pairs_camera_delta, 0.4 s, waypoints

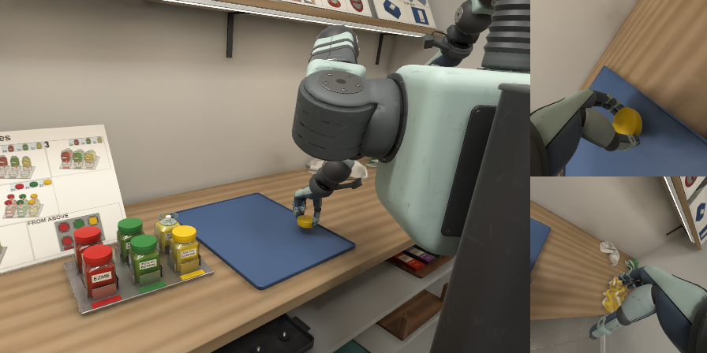R 392 -190 896, -7 94 33, -4 -33 94, 81, tips 13 -10 103, 18 89 104, 3 90 105, -11 90 102. L 115 117 1029, -7 95 32, 57 30 -77, 45, tips 13 -8 105, 20 -66 105, 5 -66 105, -8 -36 47. Base. Camera 485, 7 -94 -33

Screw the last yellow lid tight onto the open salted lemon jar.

R: position x=+0 y=+0 z=-1 rotation rx=+0.1 ry=+0.0 rz=-0.1 | L: position x=-63 y=-21 z=-37 rotation rx=+2.3 ry=-32.5 rz=-10.8 grip=-15 thumb thumb_x=+1 thumb_y=-18 thumb_z=-2 index index_x=-1 index_y=+9 index_z=-1 middle middle_x=+0 middle_y=+9 middle_z=-2 ring ring_x=+0 ring_y=+1 ring_z=+1 | base forward=+0 left=+0 turn_left=+0.0
